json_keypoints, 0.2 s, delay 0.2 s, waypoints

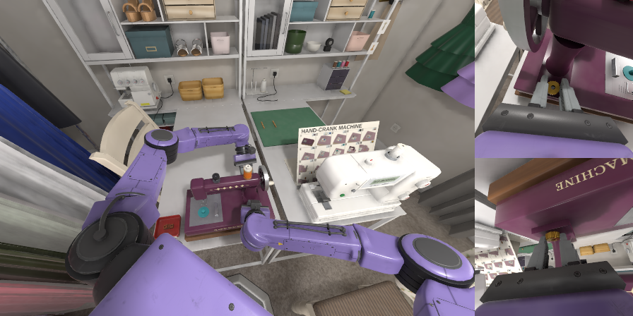R 403 139 123, 65 32 -69, -46 89 -2, 25. L 493 214 124, -50 -51 -70, -72 69 2, 25. Base. Camera 120 42 719, 58 35 -74, 52 -85 0
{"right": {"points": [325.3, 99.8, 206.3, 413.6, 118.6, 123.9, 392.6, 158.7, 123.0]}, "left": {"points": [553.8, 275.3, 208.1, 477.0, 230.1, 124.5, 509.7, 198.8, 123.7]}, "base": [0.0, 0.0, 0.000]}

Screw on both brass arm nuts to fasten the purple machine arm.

{"right": {"points": [320.9, 166.5, 204.4, 401.6, 130.2, 122.7, 407.8, 149.2, 122.8]}, "left": {"points": [578.1, 215.8, 206.8, 493.1, 224.7, 122.0, 493.4, 204.7, 122.1]}}
